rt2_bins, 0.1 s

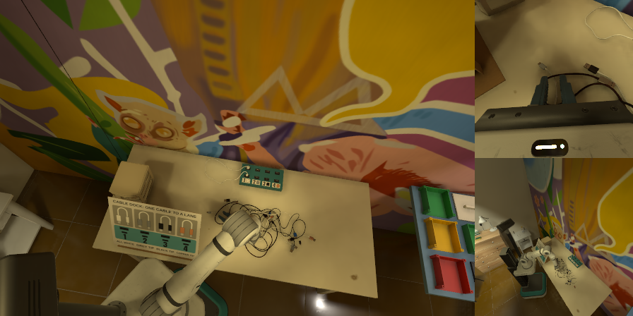R 523 102 790, 8 82 -57, 100 -10 0, 20. Base. Camera 173 -166 2194, 41 26 -87, 62 -78 6

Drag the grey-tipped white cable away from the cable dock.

0 129 128 123 128 128 128 209 128 128 128
